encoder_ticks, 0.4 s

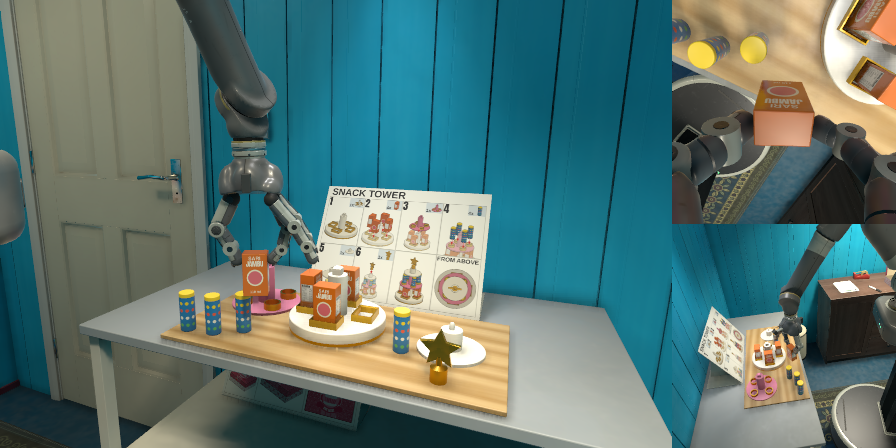R joints -16 35 -7 115 -3 34 44, 548 73 184, 2 -2 -100, 67 -74 3, 42, tips 0 -35 176, 30 104 172, 0 30 178, -30 104 172. Torso joints 857. Camera 38 -522 393, 77 61 -19, 62 -78 1
1870,2451,1963,3352,2017,2433,2546,42,0,-35,176,30,104,172,0,30,178,-30,104,172,857

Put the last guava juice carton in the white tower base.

1968,2452,2013,3261,1938,2530,2308,27,0,-30,175,30,106,170,0,24,177,-30,106,171,857
